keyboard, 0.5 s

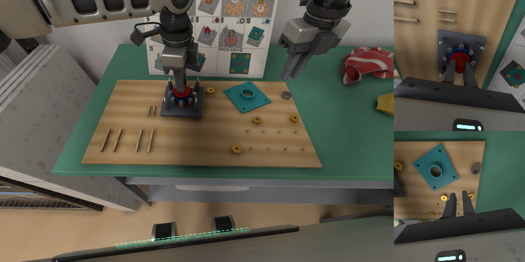R 239 264 355, 0 100 0, 98 0 21, 15. L -43 307 366, 0 100 0, 14 0 99, 19. Base. Head -6 56. Camera 391, 0 83 56, 100 0 0

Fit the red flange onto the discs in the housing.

L> f7 x19
